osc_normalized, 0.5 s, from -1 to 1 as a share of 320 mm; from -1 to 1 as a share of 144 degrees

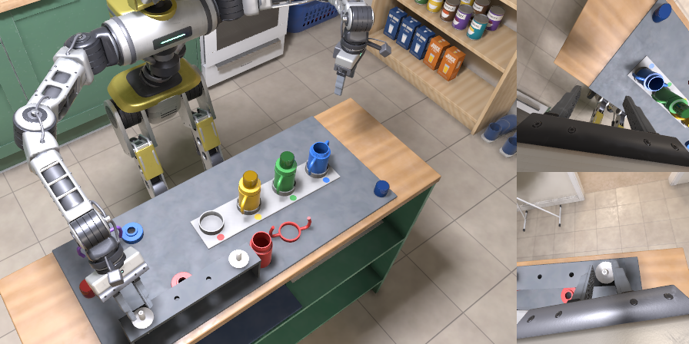R 670 -417 160, 57 8 -82, 13 -99 0, 31. L 430 361 230, 0 0 -100, 43 -90 0, 76. Base. Camera 1141 -494 1185, -48 38 -79, 58 81 4

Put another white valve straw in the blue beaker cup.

[-0.001, 0.000, -0.092, 0.000, 0.000, -0.003, 1.00, 0.000, 0.000, 0.000, 0.000, 0.000, 0.000, -0.39, 0.000, 0.000, 0.000]
